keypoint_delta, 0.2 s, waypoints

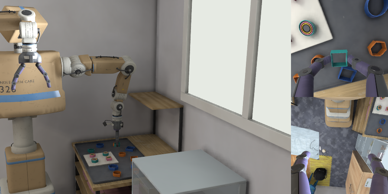R -487 268 1426, 0 100 0, 90 0 43, 126, tips 0 -74 146, 0 74 147. L -164 721 1962, 0 100 0, -7 0 100, 31, tips 0 24 146, 0 -24 146. Base. Camera 781, 0 21 98, 100 -1 0

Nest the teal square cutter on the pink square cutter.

R500500500500500500500500500 L489488452497501485502501515t500492498i500513497 B500500500
